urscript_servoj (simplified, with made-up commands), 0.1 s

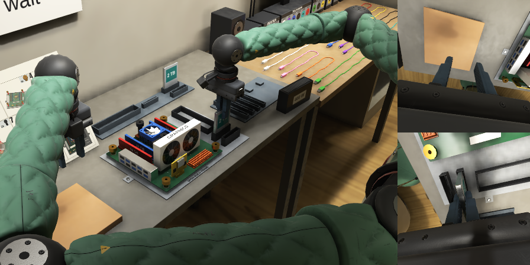R joints 89 48 -88 119 -90 91 -15, 665 -159 88, 0 0 -100, 100 -6 0, 9. L joints 106 57 -100 105 -81 91 -136, 758 336 175, 0 0 -100, -6 -100 0, 42. Torso joints 624. Camera 50 830 823, 48 -67 -57, -80 -60 3
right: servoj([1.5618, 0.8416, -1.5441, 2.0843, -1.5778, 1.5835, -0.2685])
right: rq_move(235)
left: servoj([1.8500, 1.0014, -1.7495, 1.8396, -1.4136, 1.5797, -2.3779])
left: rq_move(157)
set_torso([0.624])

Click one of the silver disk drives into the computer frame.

right: servoj([1.5515, 0.8419, -1.5485, 2.0828, -1.5881, 1.5737, -0.2704])
right: rq_move(255)
left: servoj([1.8494, 1.0001, -1.7497, 1.8372, -1.4133, 1.5797, -2.3790])
